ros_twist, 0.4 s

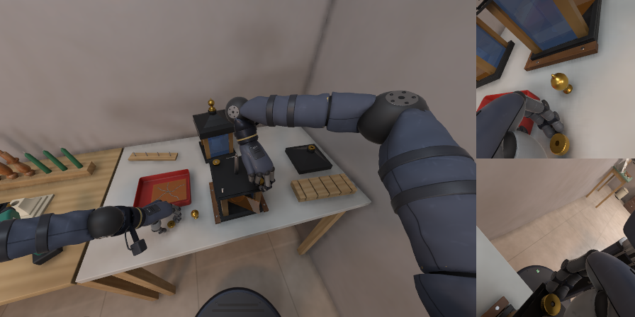R 445 -68 181, 0 0 -100, -86 -52 0, 30, tips 15 24 124, 24 69 125, 6 69 125, -10 41 60, -22 40 54. L 375 244 15, 2 1 -100, -78 63 -1, 34, tips 15 -22 124, 23 -72 125, 6 -72 125, -10 -40 66, -21 -39 60. Base. Head 0 45. Camera 132 0 590, 71 0 -70, 0 -100 0

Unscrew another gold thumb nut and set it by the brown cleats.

right_twist: {linear: {x: 0.000, y: 0.000, z: 0.000}, angular: {x: 0.00, y: 0.00, z: -1.25}}
right_gripper: {position: 0.030}
right_thumb: {thumb_x: 0.000, thumb_y: 0.000, thumb_z: 0.000}
right_index: {index_x: 0.000, index_y: 0.000, index_z: 0.000}
right_middle: {middle_x: 0.000, middle_y: 0.000, middle_z: 0.000}
right_ring: {ring_x: 0.000, ring_y: -0.001, ring_z: 0.003}
right_little: {little_x: 0.000, little_y: 0.000, little_z: 0.003}
left_twist: {linear: {x: 0.000, y: 0.000, z: 0.000}, angular: {x: 0.00, y: 0.00, z: 0.00}}
left_gripper: {position: 0.035}
left_thumb: {thumb_x: 0.002, thumb_y: 0.000, thumb_z: 0.002}
left_index: {index_x: 0.000, index_y: 0.000, index_z: 0.000}
left_middle: {middle_x: 0.000, middle_y: 0.000, middle_z: 0.000}
left_ring: {ring_x: 0.000, ring_y: 0.000, ring_z: 0.000}
left_little: {little_x: 0.000, little_y: 0.000, little_z: 0.000}
cmd_vel: {linear: {x: 0.000, y: 0.000}, angular: {z: 0.000}}
head: {pan: 0.00, tilt: 0.00}
